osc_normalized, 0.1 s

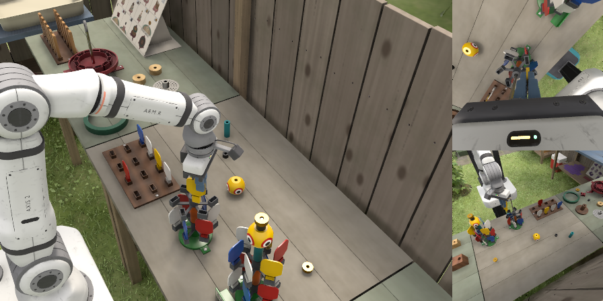R 457 -3 1121, -1 1 -100, -76 -65 0, 2. Base. Camera 98 -665 1939, 40 61 -68, 84 -54 1

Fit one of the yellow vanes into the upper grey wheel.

[0.009, -0.008, -0.074, 0.011, 0.001, 0.009, 1.00, 0.000, 0.000, 0.000]
